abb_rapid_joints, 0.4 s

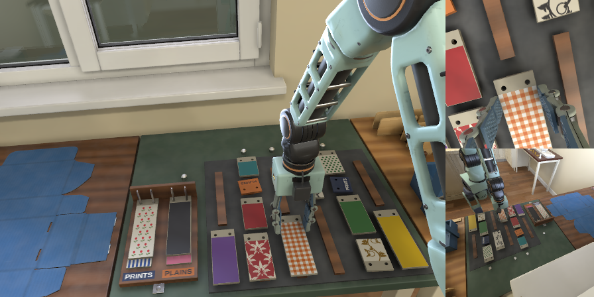R joints 1 30 -4 122 5 29 11, 434 -36 43, 0 0 -100, -34 -94 0, 55. Torso joints 302. Camera -15 299 703, 73 -28 -62, -40 -91 -5
MoveAbsJ [1.3,29.5,-4.4,121.8,4.5,28.8,11.0], vmax, fine, tool0;
g_MoveTo 54.8;
Set_torso [302.0];

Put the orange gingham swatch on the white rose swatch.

MoveAbsJ [-5.1,25.9,-5.0,114.9,3.4,39.4,18.0], vmax, fine, tool0;
g_MoveTo 46.0;
